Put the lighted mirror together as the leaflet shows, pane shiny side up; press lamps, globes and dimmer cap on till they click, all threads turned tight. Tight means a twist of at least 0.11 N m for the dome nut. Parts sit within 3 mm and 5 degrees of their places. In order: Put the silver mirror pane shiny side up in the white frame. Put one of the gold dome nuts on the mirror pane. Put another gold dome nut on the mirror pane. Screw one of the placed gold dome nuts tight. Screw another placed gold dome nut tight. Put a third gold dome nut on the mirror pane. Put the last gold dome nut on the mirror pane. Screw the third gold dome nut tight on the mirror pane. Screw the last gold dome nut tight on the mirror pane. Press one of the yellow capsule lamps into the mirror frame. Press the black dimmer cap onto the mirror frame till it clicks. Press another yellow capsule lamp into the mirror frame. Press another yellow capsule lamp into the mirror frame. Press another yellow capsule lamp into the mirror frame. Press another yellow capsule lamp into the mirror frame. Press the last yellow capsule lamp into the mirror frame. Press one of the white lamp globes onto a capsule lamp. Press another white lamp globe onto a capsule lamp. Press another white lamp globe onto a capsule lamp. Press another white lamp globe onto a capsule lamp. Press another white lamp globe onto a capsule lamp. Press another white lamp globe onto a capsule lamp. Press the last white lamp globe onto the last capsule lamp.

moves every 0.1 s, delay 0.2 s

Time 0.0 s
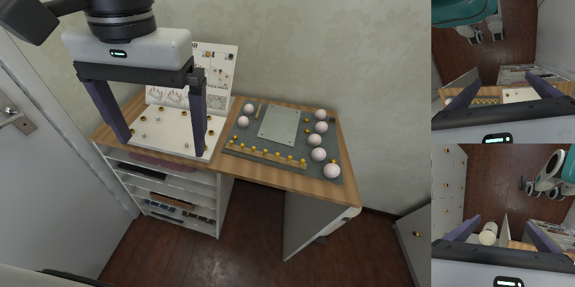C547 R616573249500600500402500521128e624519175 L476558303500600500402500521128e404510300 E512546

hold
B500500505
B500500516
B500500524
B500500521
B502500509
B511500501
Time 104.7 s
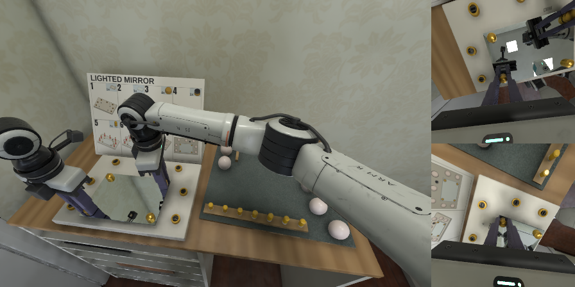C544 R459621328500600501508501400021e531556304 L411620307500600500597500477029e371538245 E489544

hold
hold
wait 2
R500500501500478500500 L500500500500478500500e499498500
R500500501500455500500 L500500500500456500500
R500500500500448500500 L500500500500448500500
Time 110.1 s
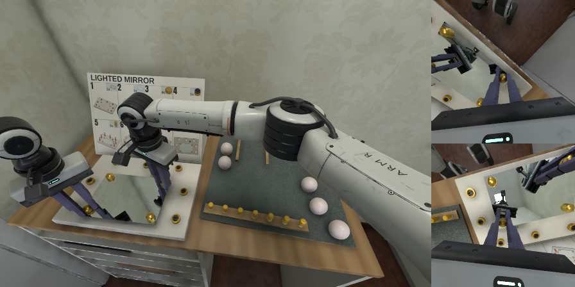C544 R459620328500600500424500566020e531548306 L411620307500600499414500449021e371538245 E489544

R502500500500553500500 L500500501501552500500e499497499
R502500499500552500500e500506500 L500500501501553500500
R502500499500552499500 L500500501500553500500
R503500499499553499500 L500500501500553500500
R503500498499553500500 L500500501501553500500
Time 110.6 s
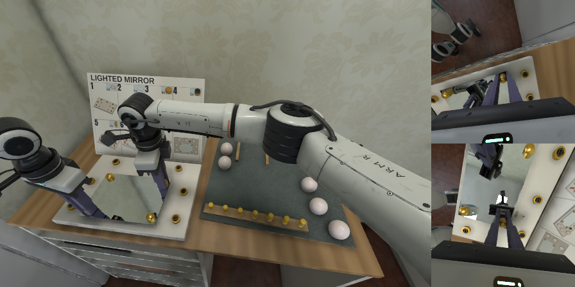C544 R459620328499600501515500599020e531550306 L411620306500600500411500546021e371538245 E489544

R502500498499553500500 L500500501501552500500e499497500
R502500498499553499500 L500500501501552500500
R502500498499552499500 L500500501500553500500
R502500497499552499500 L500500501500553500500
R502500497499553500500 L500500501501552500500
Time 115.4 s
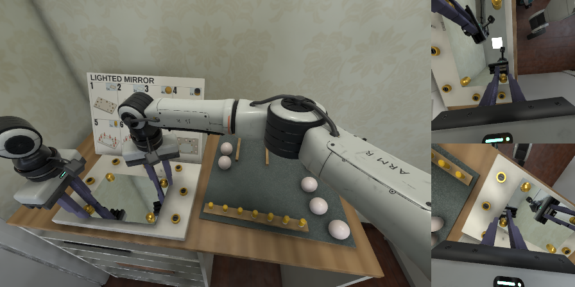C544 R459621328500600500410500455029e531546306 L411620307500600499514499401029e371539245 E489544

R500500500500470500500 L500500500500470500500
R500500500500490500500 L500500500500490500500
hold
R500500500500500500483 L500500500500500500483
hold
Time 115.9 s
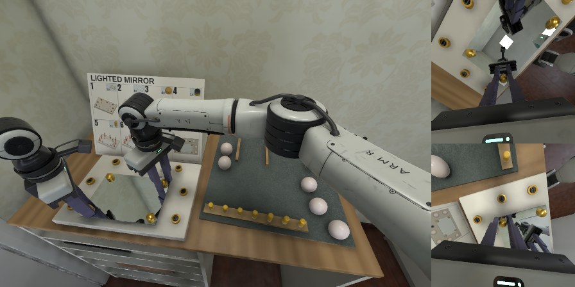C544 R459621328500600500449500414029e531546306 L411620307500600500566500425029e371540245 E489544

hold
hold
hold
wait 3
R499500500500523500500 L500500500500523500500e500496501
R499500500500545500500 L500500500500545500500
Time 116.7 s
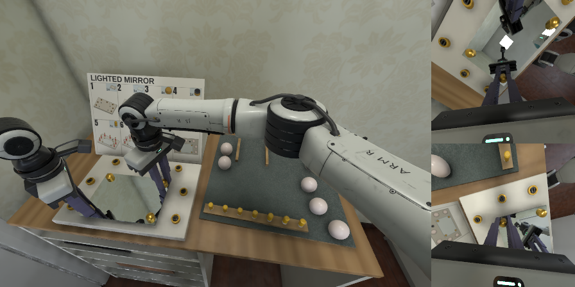C544 R459621328500600500449500414021e531546306 L411620307500600500566500425021e371540245 E489544

R500500500500552500500 L500500500500552500500
R500500500500552500500 L500500500500553500500
R500500500500553500500 L500500500500553500500e500496501
R500500500500553500500 L500500500500552500500
R501500500500553500500e500504500 L500500500500552500500
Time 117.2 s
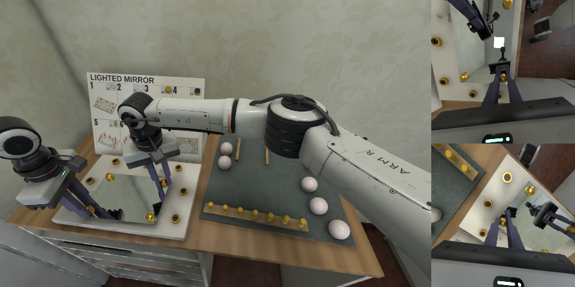C544 R459620328500600500402500481021e531546306 L411620307500600500487500401021e371538245 E489544

R501500500500553500500 L500500500500553500500
R501500500500552500500 L500500501500553500500
R502500500500552500500 L500500501500552500500
R502500500500553500500 L500500501500552500500e500497501
R502500500499553500500 L500500501500553500500
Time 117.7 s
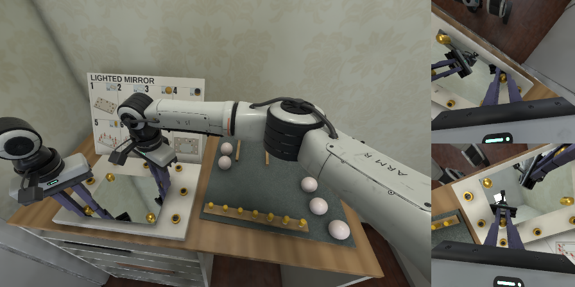C544 R459620328500600500424500565021e531548306 L411620306500600500414500449021e371538245 E489544

R502500499499553500500 L500500501500553500500
R503501499500553499500 L500500501501552500500
R503501499499552499500 L500500501501552500500e499498499
R503501498499552499500 L500500501500553500500
R502501498499553499500e500507498 L500500501500553500500
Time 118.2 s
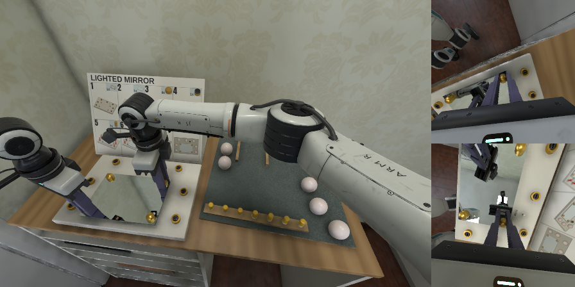C544 R459621328499600501516500599021e531549306 L411621306500600500411500545021e371538245 E489544

R502501498499553499500 L500500501501553500500
R502501498499553499500 L500500501501553500500
R502501497499552500500 L500500501501552500500e499498500
R502501497499552500500 L500500501501552500500
R501501497499553500500 L500500501500553500500
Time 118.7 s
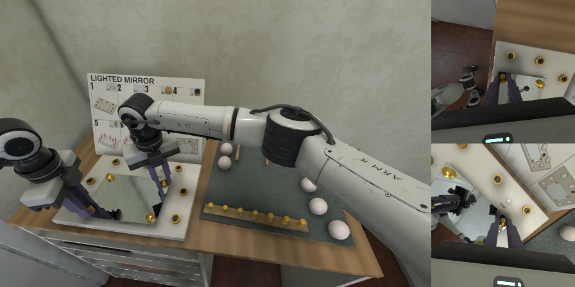C544 R459621329500600501595500530021e531552306 L411621307500600500501500600021e371538245 E489544

R501501497499553499500 L500500501500553500500
R501501497499552500500 L500500501501553500500e499498500
R501501497499552500500 L500500501501553500500
R500501497499552500500 L500500501500552500500
R500501498499553500500 L500500500500552500500
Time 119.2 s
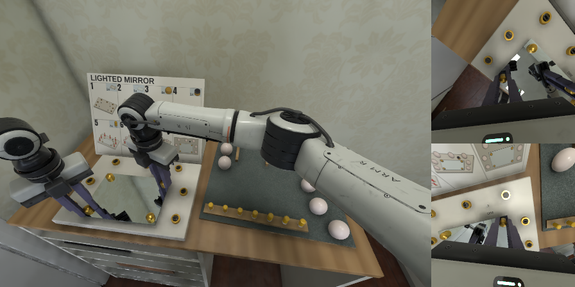C544 R459621328500600501582501443021e531553305 L411621307500600500580500560021e371537245 E489544

R500501498499549500510 L500500500501549499510e499498500
R500501498499530500508 L500500500500530499508
L500500500500510500500
hold
hold
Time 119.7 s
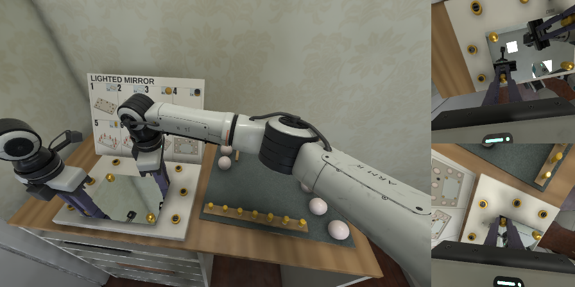C544 R459621328501600501510501401021e530555305 L411621307500600500598500479021e371537245 E489544

R500501500500500500500 L500500500500500500500
hold
hold
R500501500500477500500 L500500500500478500500
R500501500500455500500 L500500501500455500500
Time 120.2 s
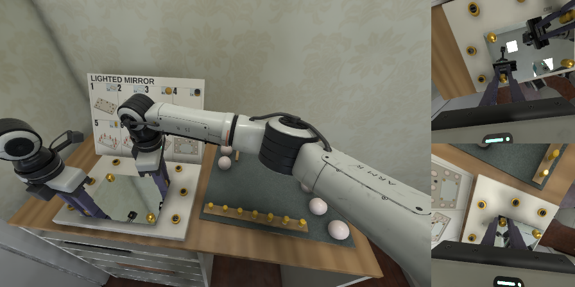C544 R459621328500600500509500400029e530555305 L411621307500600500597500477029e371537245 E489544

R500501500500448500500 L500500500500448500500
R500501501500447500500 L500500500500447500500e499499500
R500501500500447500500 L500500500500447500500
R500501500500448500500 L500500500500448500500
R499501500500447500500 L499500500500448500500e499499500
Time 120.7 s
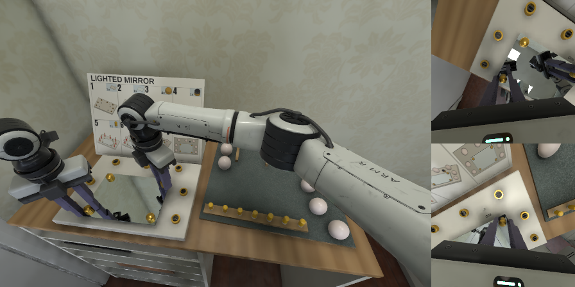C544 R459621328500600500580500440029e531553305 L411621307500600500582500558029e371537245 E489544

R500501500500447500500 L499501500500447500500
R500501500500447500500 L500500500500447500500
R500501500499447500500 L501500500500447500500
R500501500500448500500 L500500500500448500500e500499501
R500501500500448500500 L500500500500448500500
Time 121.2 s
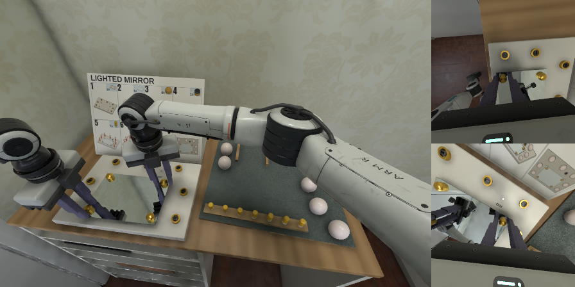C544 R459621328500600500589500546029e531550306 L411621307500600501484499599029e371538245 E489544

R500501500500447500500 L500500500500447500500
R500501500500447500500 L500501500499447500500e500499501
R500501500500447500500 L500500500500448499500
R500501501500447500500 L500500501500448500500
R500501500500447500500 L500501500500447500500
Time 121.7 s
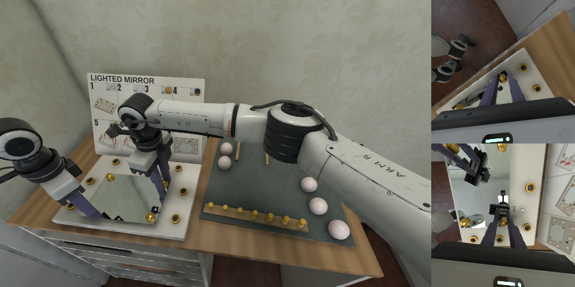C544 R459621328500600500509500600029e531549306 L411620307500600500408500540029e371538245 E489544

R500501501500448500500 L500500500500447500500e500498501
R501501501500448500500 L500500500500447500500
R501501501500447500500 L500500501500448500500
R500501500500447500500 L500500500500448499500
R499501500500447500500 L500500500500447499500
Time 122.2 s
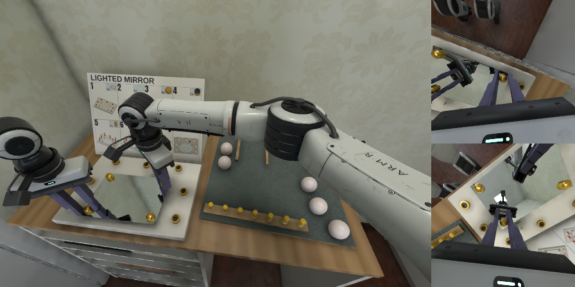C544 R459620328500600500420500561028e531547306 L411620307499600500418499443029e371538245 E489544

R500501500500447500500 L500500500500447500500e500497501
R500501500500448500500 L500500500500448500500
R500501501500448500500 L501500500500448500500
R499501501500447500500 L500501500500447500500
R499501500500447500500 L500500501500447500500
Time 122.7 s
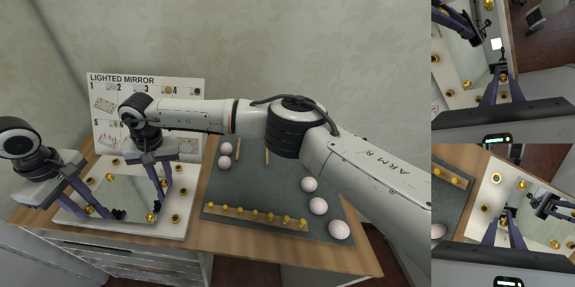C544 R459620328500600500406500465029e531546307 L411620307500600500504500400029e371538245 E489544

R500501500500451500500 L500500500500451500500e500499500
R500501499500470500500 L500500500500470500500
R500501500500490500500
R500501500500498500500 L500500500500499500500
R500501500500500500483 L500501500500500500483
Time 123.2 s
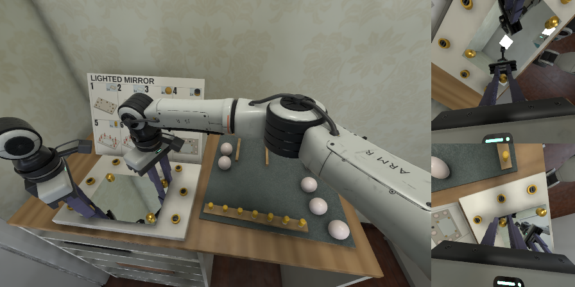C544 R459621328500600500449500414029e531546306 L411620307500600500566500425029e371539245 E489544

hold
hold
hold
hold
hold
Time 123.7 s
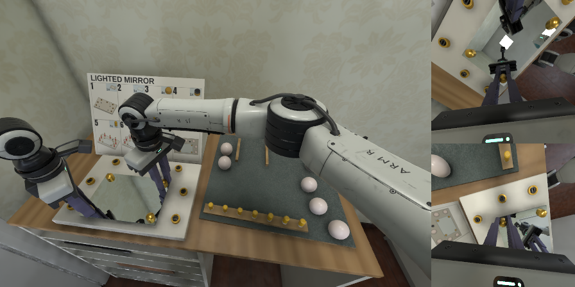C544 R459621328500600500449499414021e531546307 L411621307500600500566500425021e371539245 E489544

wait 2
R499501500500523500500 L500500500500523500500
R499501500500545500500 L500500500500545500500
R500501500500552500500e498505500 L499500500500552500500
R500501500500553500500 L499500500500552500500e500496501
R500501500500554500500 L499500500500552500500
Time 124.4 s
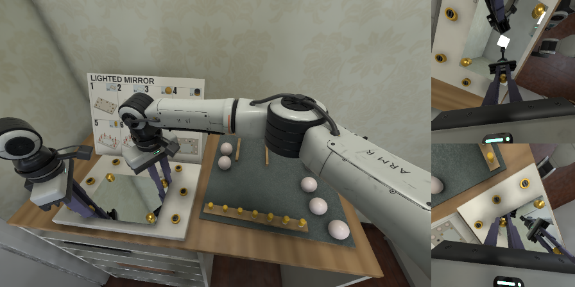C544 R459621328500600500418500443021e531547306 L411621307500600500527500404021e371539245 E489544

R500501500500554499500 L499500500500553500500
R501501501500554500500 L499500501500553500500
R501501501500554500500 L499500501500552500500e500497501
R502501500500554500500 L499500501500552500500
R502501500500554500500 L499500501500553500500
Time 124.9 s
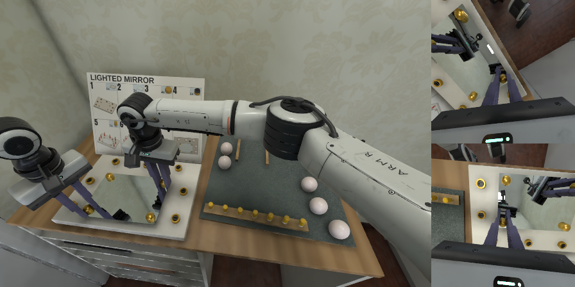C544 R459620328500600500408500539021e531547306 L411620307500600500433500426021e371538245 E489544

R502501500499554499500 L499500501500553500500
R502501500499553499500 L499500501501552500500e500499500
R502501500500553499500 L500500501501552500500
R503501499500554499500 L500500501501553500500
R503501499500554500500 L500500501501553500500e500497501
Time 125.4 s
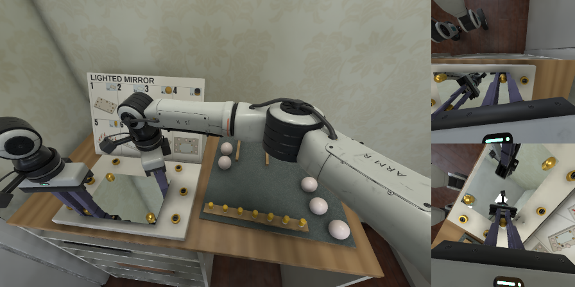C544 R459620328499600500474500597021e531548306 L411621306500600499400500507021e371538245 E489544

R503501499500553500500 L500500501501552500500
R502501498499554499500e501507498 L500500501500552500500
R502501498499554499500 L500500501500553500500
R502501498499553499500 L500500501501553500500
R502501498499553500500 L500500501501553500500
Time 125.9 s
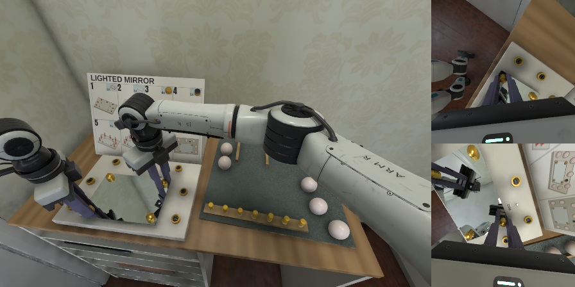C544 R459621328499600501576500565021e531551306 L411621306500600500461500592021e371538245 E489544

R502501498499554500500 L501500501501553500500e500498501
R501501498499554500500 L501500501500553500500
R501501499499554499500 L500500501500553500500
R501501500499554499500 L500500501501553500500e499499500
R502501500500554500500 L500500500501553500500
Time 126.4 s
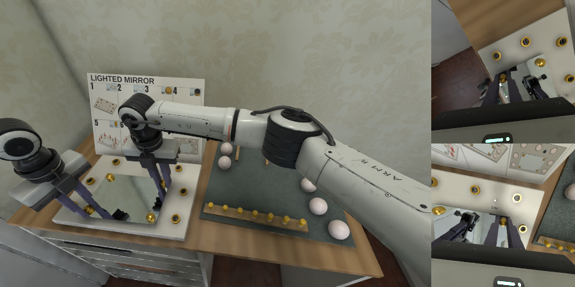C544 R459621328499600501596501472021e531552305 L411621307500600500557500582021e371538245 E489544

R502501500500554500500 L501500500500554500500
R502501500499554499500 L500500500500554500500e500499501
R501501499499550499510 L500500500500550500510
R501501499500532499508 L500500499500531500508
L500500499500511500500
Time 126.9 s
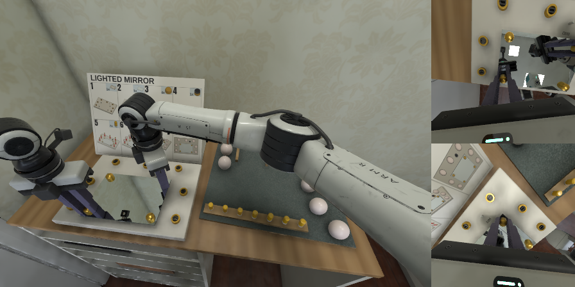C544 R459621328500600500528500404021e531554305 L411621307500600500600500496021e371537245 E489544

hold
R500501499500501500500
hold
hold
hold
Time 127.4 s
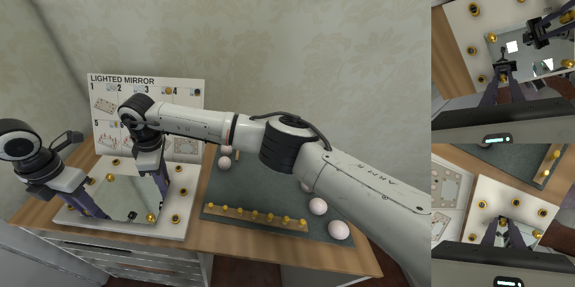C544 R459621328500600500509500400029e531555305 L411621307500600500597500478029e371538245 E489544

R500501499500477500500 L500500501500477500500
R500501499500454500500 L500500501500454500500e500500501
R500501501500447500500 L500500500500447500500
R501501501500446500500 L500500500500447500500
R501501501500446500500 L500501500500447500500e499499500
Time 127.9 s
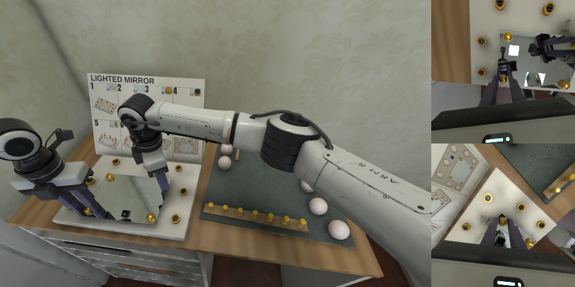C544 R459621328500600500559500419029e531553305 L411621307500600500595500532029e371537245 E489544

R500501500500446500500 L500500500500446500500
R499501500500447500500 L500500500500446500500
R499501500500446500500 L500500500500447500500e499499500
R500501500500446500500 L500501500500447500500
R500501499500447500500 L500500500500447500500
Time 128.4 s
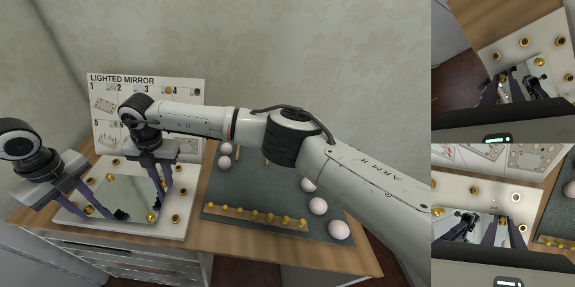C544 R459620328500600500600500499029e531551306 L411621307500600501532500595029e371538245 E489544

R500501500500447500500 L500500500500446500500
R500501500500446500500 L499500500500446500500e500498501
R500501500500446500500 L500500500500447499500
R500501501500446500500 L501500500500447499500
R500501500500446500500 L500501500500446500500
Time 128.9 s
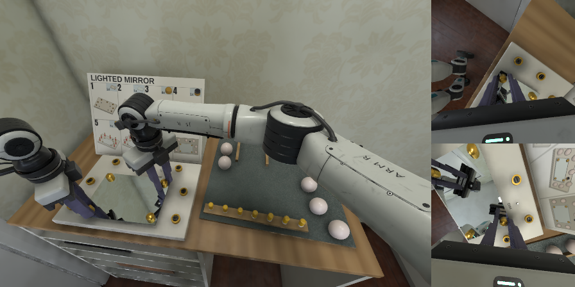C544 R459621328500600500553500585029e531550306 L411621307499600500436499576029e371538245 E489544

R500501500500446500500 L499500500500446500500e501500502
R500501500500447500500 L500500500500447500500
R500501501500447500500 L500500501500447500500
R500501500500446500500 L500500500500446500500e500498501
R501501501500446500500 L500500500500446500500
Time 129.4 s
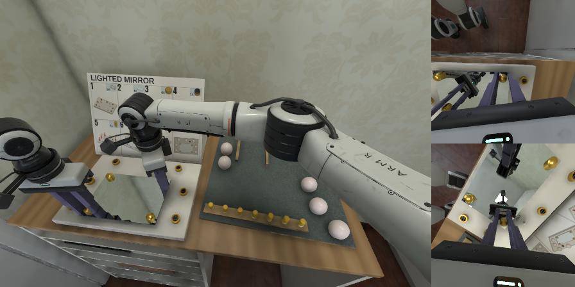C544 R459620328500600500446500584029e531548306 L411620307499600500403499474029e371539245 E489544

R500501501500446500500 L501500500500447499500
R500501500500450500500 L500501500500451499500
R500501499500469500500 L499501500500469500500
R500501500 L500500500500489500500
hold
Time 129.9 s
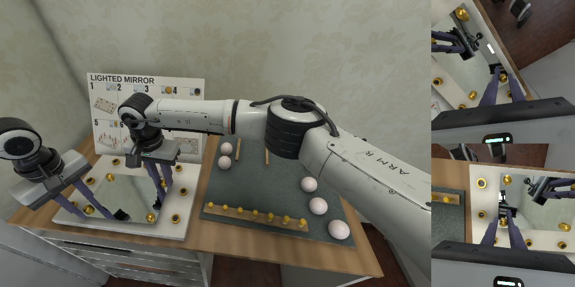C544 R459620328500600500401500511029e531547307 L411621307500600500458500409029e371539245 E489544

R500501501500500500483 L500500500500501500483
hold
hold
hold
hold
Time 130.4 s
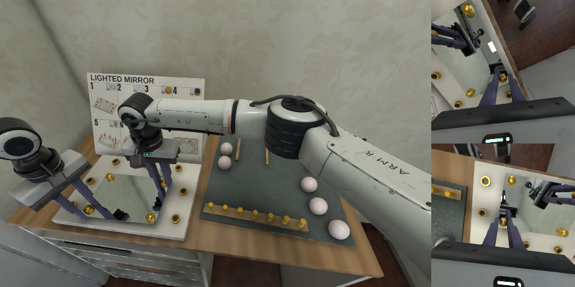C544 R459620328500600500400500509021e531547306 L411620307500600500459500409026e371539245 E489544

hold
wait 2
R501501500500524500500 L500500500500522500500
R501501500500546500500 L500500500500545500500e500496501
R501501500500554500500 L500500500500554500500
R502501500499555499500 L500500500500554500500
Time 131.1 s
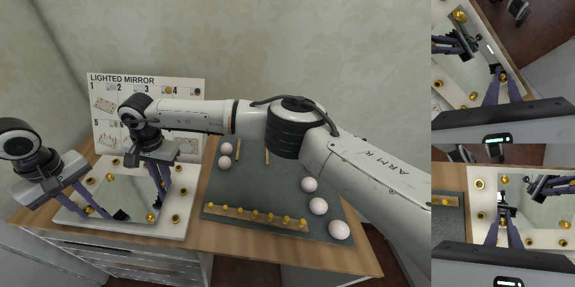C544 R459620328499600500409499541021e531547306 L411620307500600500432500427021e371538245 E489544

R502501500499556500500e500505500 L500500500500554500500
R501501499500556500500 L500500500500554501500
R501501499500555500500 L500500500500555501500e501497503
R500501498499555500500 L500500500500555500500
R500501499499555500500 L500500500500554500500
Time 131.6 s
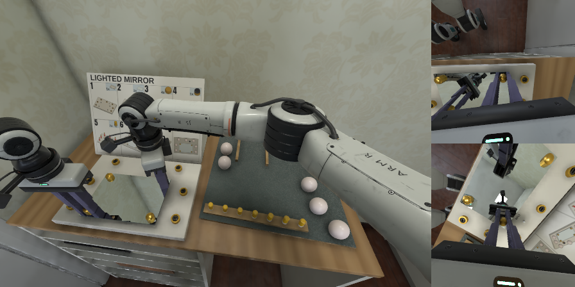C544 R459620328500600500488500599021e531548306 L411620307500600500402500521022e371538245 E489544

R500501499500555500500 L500500500500554500500
R500501499500555500500 L499500500500554500500e500498501
R499501500500555500500e499507498 L500500500500554500500
R499501500500555500500 L500500501501555500500
R500501500500554500500 L500501501501555500500
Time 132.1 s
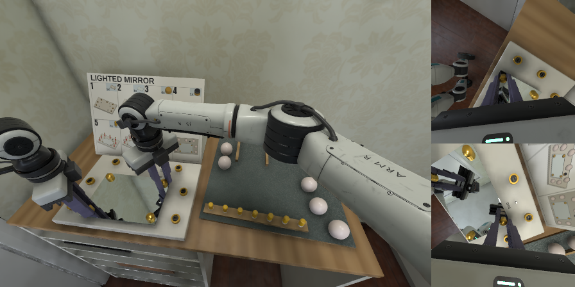C544 R459621328500600500573500569022e531549306 L411621307500600500457500590022e371538245 E489544

R500501501500554500500 L499501501501554500500
R501501501500554500500 L500500501500554500500e500498501
R501501501500555500500 L500500501500555500500
R501502500500555499500 L500500500501554500500
R501502500500554499500 L500500500501554500500e499499500
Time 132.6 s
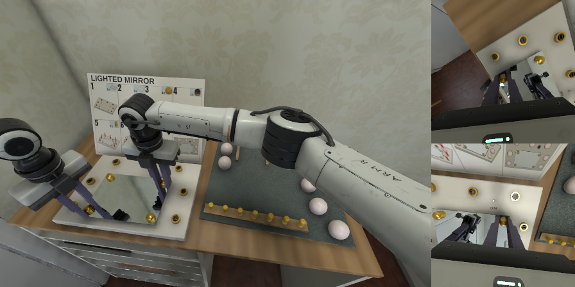C544 R459621328499600500593501463021e531553305 L411621307500600500564500577021e371538245 E489544

R501502499500554500500 L501500500500554500500
R502502499500555500500 L501500500500555500500
R502502499499551500510 L500500500500551500510e500499501
R501502499499531499508 L500500500500532500508
R500502499500511499500
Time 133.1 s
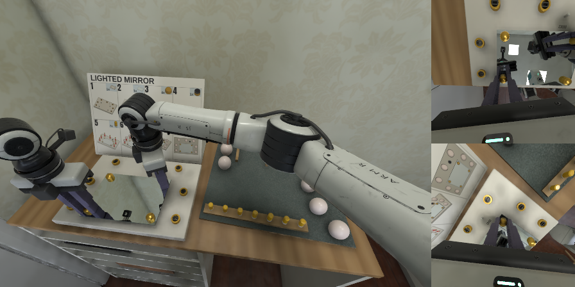C544 R459621328499600500519500402021e531555305 L411621307500600500599500487021e371537245 E489544

hold
hold
hold
hold
hold
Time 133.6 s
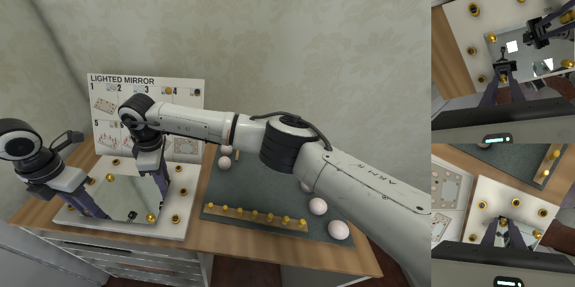C544 R459621328500600500509500400029e531555305 L411621307500600500597500478029e371537245 E489544

R499489498 L500492500
R500477499500499500507 L500482500500500500497
R507467502 L503472499
R516466504 L509468499
R531477509500499499500 L519475500500500500500
R545491513500499497500 L530486500501499500500e507490513
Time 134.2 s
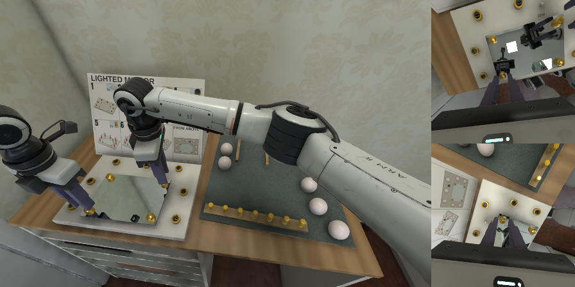C544 R463608329500600501509501400036e535549307 L413610307500600501597500478026e371534244 E489544

R551499515499499497500 L538494500
R552501514500498497500 L543499500501499499500
R552501514500498496500 L545502499501499499500
R553501515500499496500 L544501499501499499500
R553501515500499497500 L544501500502499499500
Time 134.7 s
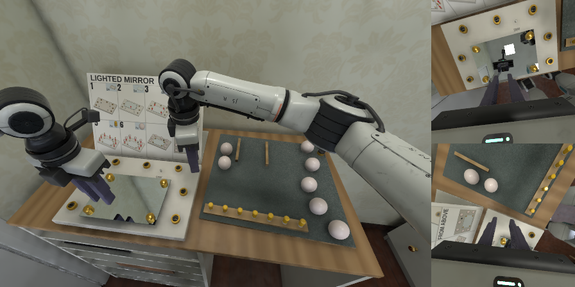C544 R490606336505600501512501401036e557549312 L433606306500600503598500479026e377531255 E489544

R552501514500498497500 L545501500e523497527
R552501514500498497500 L545501499501499500500e525494527
R553501515500499497500 L544501499502498500500
R553501515500499497500 L544501500
R552501514500498497500 L544501500501499499500
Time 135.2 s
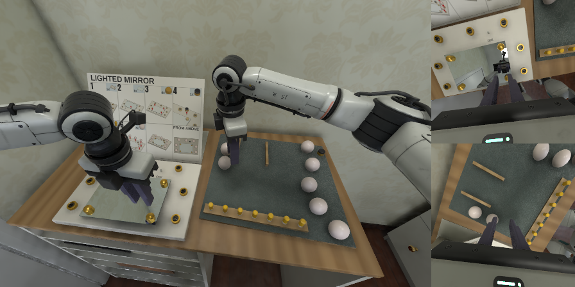C544 R519606345510599502515501401036e579548309 L458607306500600506598501482026e391530270 E489544

R552501514500498496500 L544501500502499499500
R552501515501499496500 L544501499502499499500
R552500515501499497500 L544501500502499499500e535498518
R553501514500499497500 L544501500502499499500
R553501515500499497500 L544501499
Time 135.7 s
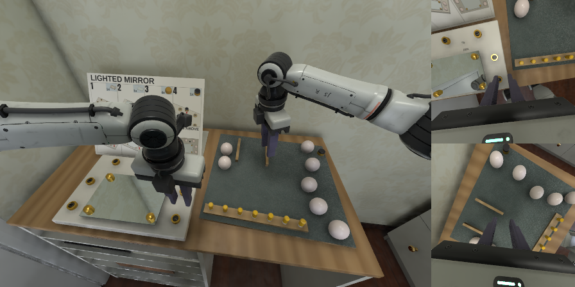C544 R548607353516599503518500402036e596547303 L483607306501600509599500484026e410530282 E489544

R552501515501498497500 L544501499501499499500
R552500515501498497500 L544501500502499499500
R552500515501499497500 L545501500502499499500
R552501515501499497500 L545501500502499499500e541499504
R552502514501499497500 L543501500502499499500
